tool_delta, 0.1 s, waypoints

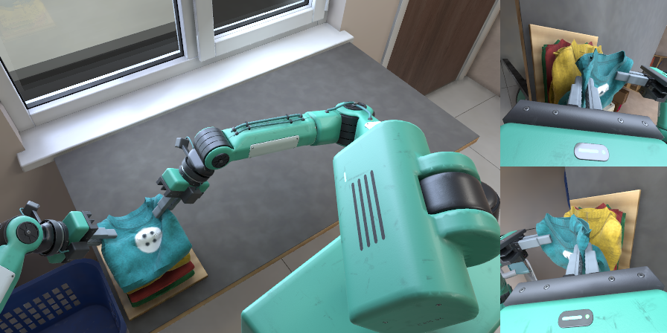R -197 796 522, -61 72 -32, 57 68 46, 6. L -304 796 455, 52 73 44, 65 -68 35, 8. Base. Camera 921, 1 77 64, 100 -2 0

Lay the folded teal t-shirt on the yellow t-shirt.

R505508508503498503499 L505491508496498498499 B500501500
